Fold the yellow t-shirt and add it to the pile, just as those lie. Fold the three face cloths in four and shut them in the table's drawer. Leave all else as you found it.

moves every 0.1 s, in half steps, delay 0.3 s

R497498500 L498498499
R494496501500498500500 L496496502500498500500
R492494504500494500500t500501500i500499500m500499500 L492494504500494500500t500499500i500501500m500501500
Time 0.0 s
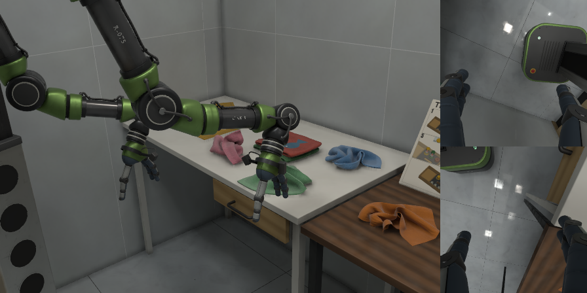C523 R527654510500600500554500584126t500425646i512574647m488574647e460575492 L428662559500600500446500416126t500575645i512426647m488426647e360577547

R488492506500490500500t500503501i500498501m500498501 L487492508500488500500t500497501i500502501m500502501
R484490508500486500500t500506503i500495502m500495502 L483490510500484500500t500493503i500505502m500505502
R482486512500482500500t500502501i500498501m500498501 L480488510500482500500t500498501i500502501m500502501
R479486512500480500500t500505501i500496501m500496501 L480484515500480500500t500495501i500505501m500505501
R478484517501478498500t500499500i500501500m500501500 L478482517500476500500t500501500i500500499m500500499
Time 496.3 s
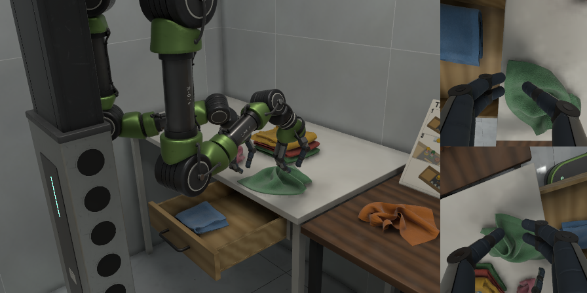C523 R548646553506599511410510458025t500478646i512520647m488520646e475610475 L511660584509600499577494564025t500521645i512479646m488480646e407610567

L502528504500498503500i500499500
L502532504500498503500
L500532503499498504500
L500532500
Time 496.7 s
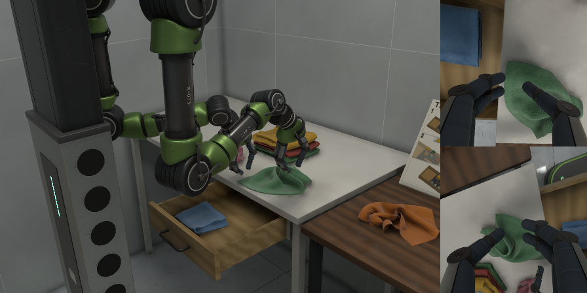C523 R548646553506599511410510458025t500478646i512520647m488520646e475610475 L512662584507600499577495564026t500522645i512479646m488479646e408610567

L500532500
L498528499
L498522499
L497512498
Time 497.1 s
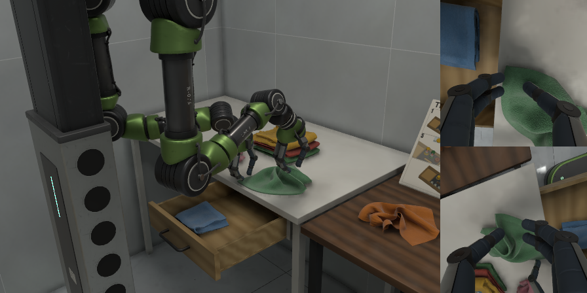C523 R548646553506599511410510458025t500478646i512520647m488520646e475610475 L512668585505600499576497565027t500522645i512479646m488479646e410610567

L495506496
R498500499 L494506495t500493498i500505499m500504499
L492504494t500486495i500510497m500510497
L491504495t500479491i500515495m500516495
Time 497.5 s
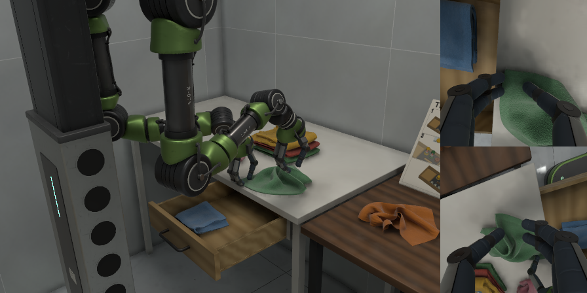C523 R548645553506599511410510458025t500478646i512520647m488520646e475610475 L512672585505600499576497565026t500522645i512479646m488479646e410610567

L491502495t500481492i500515495m500515495
L494500495t500486494i500512496m500512496
L494498495t500489496i500510497m500510497
L494500495i500511496
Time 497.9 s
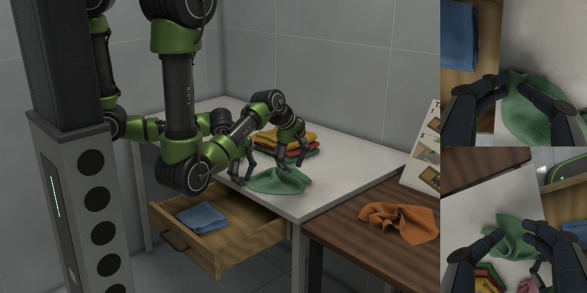C523 R548646553506599511410510458025t500478646i512520647m488520646e475610475 L512672584505600499576497565006t500511641i512487644m488488643e409610567

Lt500488495m500511496
L497500498i500512495
Li500511496
Lt500487494i500512495m500512495
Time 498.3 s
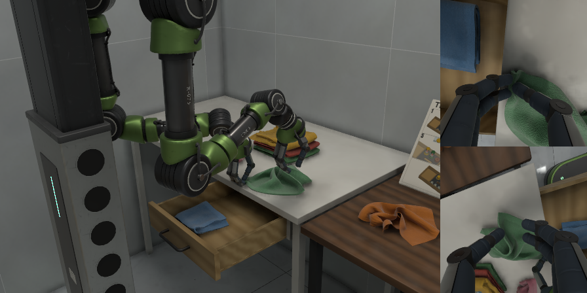C523 R548646553506599511410510458025t500478646i512520647m488520646e475610475 L511672583505600499576497565000t500507640i512491643m488491644e408610567

hold
hold
Lt500486493i500513495m500513495
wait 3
Li500513494
hold
hold
R499500502 L498494503501498498500
R496502505500498500500 L495486509
R495502509500496500500 L493478515501498496500m500513494
R496504512500494500500i500501500m500501500 L491472521502498494500
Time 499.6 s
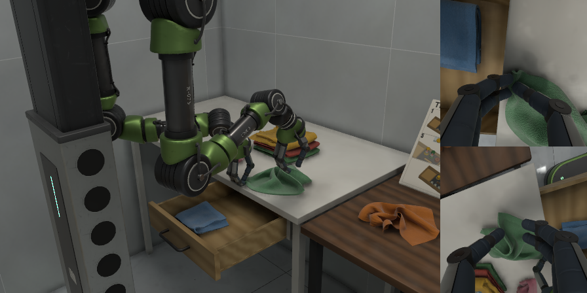C523 R548646553506599511410510458025t500478646i512520647m488520646e475610475 L510672583505600499576497565000t500507641i512492644m488492644e408610567

R495506516500492500500 L489470530503496492500
R494508518501492498500 L487472536503496492500t500485493
R494508521501492498500 L487476543502496494500
R495508519500492500500 L487480546504496495500
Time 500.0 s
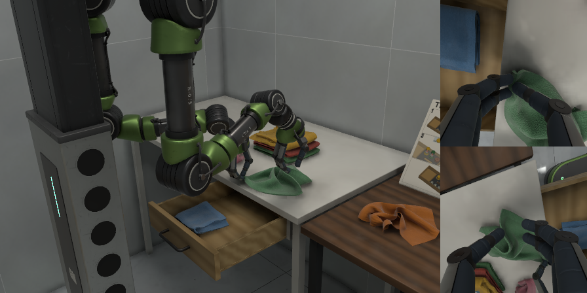C523 R548646555505599511411509456025t500478646i512521647m488521646e475610476 L509668586508600500575494566000t500506641i512492644m488492644e406610567

R495508519500490500500 L486484550502494497500i500514494
R495508519500490500500 L488486551502494497500t500485492m500514494
R494508521500490500500 L489486553502494497500
R492508519500492500500 L492486552502494497500
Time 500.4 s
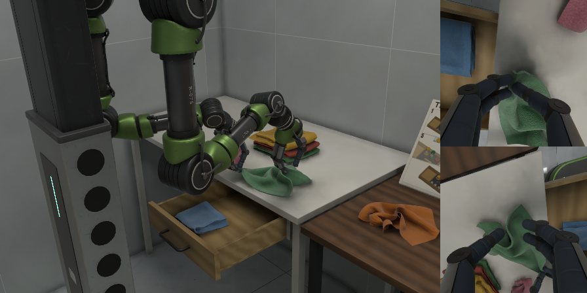C523 R547648559505599511413510451026t500478646i512521647m488521646e477610477 L507664594512599502572490568000t500506642i512491645m488491645e403610566

R492508519500492500500 L495486552502496497500
R494508518500492500500 L498486552505496497500
R495508516500492500500 L501488547
R496506515501494498500 L504488541504498498500
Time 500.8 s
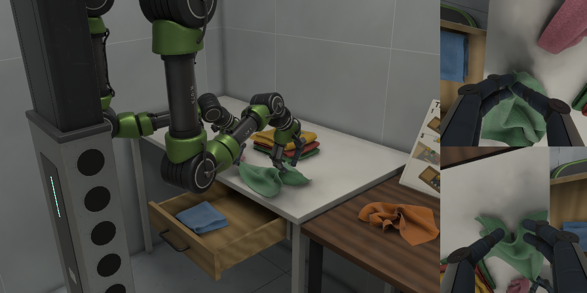C523 R546650562504599511416510446026t500478646i512521647m488521646e478610478 L506662604513599503570488571000t500506642i512492645m488492645e403610565

R497504513501494498500 L504490531
R497504510 L503492522501498498500
L500496513
L501498506501500498500
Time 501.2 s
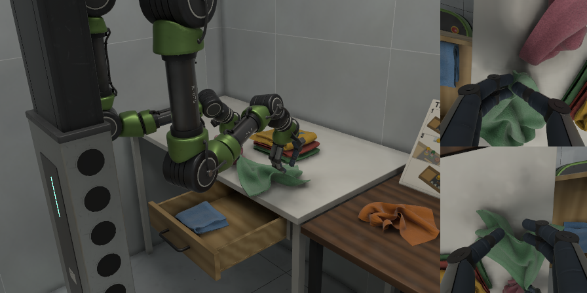C523 R545651566504599511419510443026t500478646i512521647m488521646e479610480 L506660612515599505568486572000t500506642i512492645m488492645e405610565

hold
hold
hold
hold
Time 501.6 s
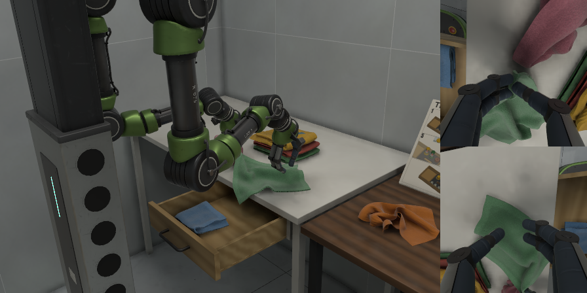C523 R545652567504599511420510442026t500478646i512521647m488521646e479610480 L507659615515599506568485572000t500506642i512492645m488492645e407610565

hold
L498500496
hold
hold
